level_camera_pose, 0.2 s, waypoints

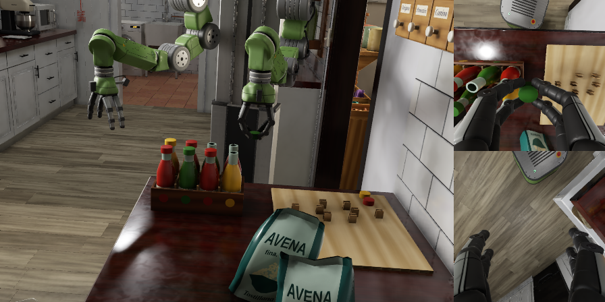R -385 440 1499, 0 100 0, 69 0 -73, 126, tips 18 -74 147, 18 74 147, -18 74 147, -18 -74 147. L 105 388 1268, 0 100 0, 100 0 -4, 9, tips 19 10 146, 18 -15 146, -18 -15 146, -18 12 146. Base. Camera 604, 2 33 94, 100 -6 0
R404610625500600500569500427126t500500500i500500500m500500500r500500500 L526597567500600500600500496009t500500500i500500500m500500500r500500500 B500500500

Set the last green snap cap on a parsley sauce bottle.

L513595566499600500600501496000t500498500i500505498m500503499r500497499
